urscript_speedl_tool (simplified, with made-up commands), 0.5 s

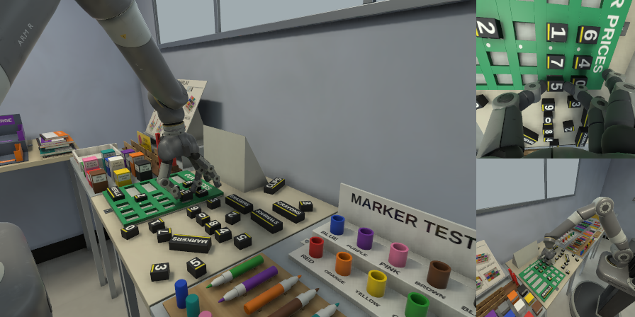R -169 351 781, 6 100 5, 81 -8 58, 29, tips 0 -28 176, 30 94 176, 0 25 178, -30 95 176. Base. Camera 1253, -1 32 95, 100 3 0

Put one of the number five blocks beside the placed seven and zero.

speedl(in_tool([0.001, -0.001, 0.010, 0.00, 0.00, -0.01]), a=5)
rq_move(230)
set_thumb([0.000, 0.000, 0.000])
set_index([0.000, 0.000, 0.000])
set_middle([0.000, 0.000, 0.000])
set_ring([0.000, 0.000, 0.000])
set_base([0.000, 0.000, 0.000])
